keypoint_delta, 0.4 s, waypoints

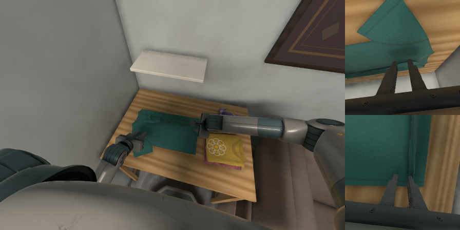R 148 724 420, -16 89 43, 23 -39 89, 24. L -181 694 362, 18 67 72, -97 0 25, 27. Base. Head 14 54. Camera 763, 0 81 58, 100 0 0

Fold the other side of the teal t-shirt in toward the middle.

R501468493491504471492515475 L500497499499502499499502499 B500500500 E501500
